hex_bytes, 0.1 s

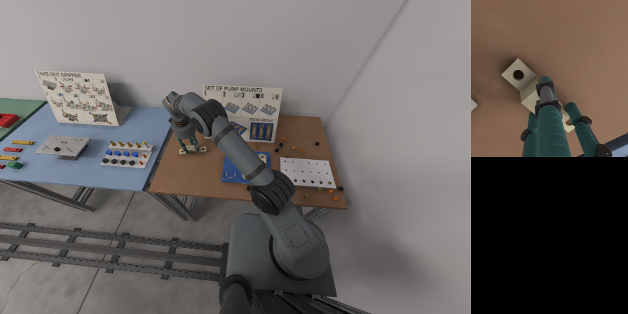R -240 693 523, 0 100 1, 13 1 -99, 49. Base. Head 5 56. Camera 1586, 0 83 56, 100 0 0

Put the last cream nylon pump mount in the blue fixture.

87F84D7947EA7F8743B08800800800800800
